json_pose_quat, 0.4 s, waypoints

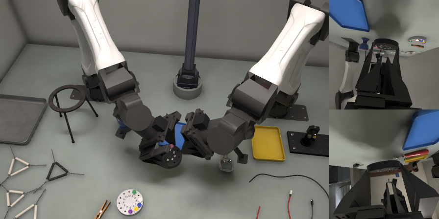R 315 -31 73, 12 74 -66, -99 17 0, 69. L 320 17 111, -13 -79 -60, 98 -18 3, 11. Camera 734 20 769, -63 -9 -77, -13 99 -1
{"right": {"position": [0.315, -0.031, 0.073], "rotation": [0.313, -0.586, 0.698, 0.267], "gripper": 0.069}, "left": {"position": [0.320, 0.017, 0.111], "rotation": [0.293, 0.692, 0.568, -0.335], "gripper": 0.011}}

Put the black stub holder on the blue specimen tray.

{"right": {"gripper": 0.059}, "left": {"position": [0.319, 0.010, 0.097], "rotation": [0.290, 0.692, 0.569, -0.337], "gripper": 0.008}}
